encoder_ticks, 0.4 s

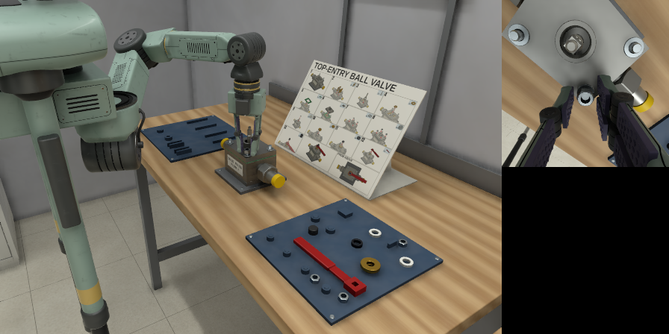R joints -67 111 67 129 60 93 -111, 553 -28 113, 0 0 -100, 69 -72 0, 26. Torso joints 588. Base. Camera 73 -834 534, 46 76 -46, 85 -52 0
1290,3308,2811,3513,2725,3111,784,26,588,0,0,2048

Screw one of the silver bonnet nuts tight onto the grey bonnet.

1288,3305,2807,3517,2726,3114,443,15,588,0,0,2048
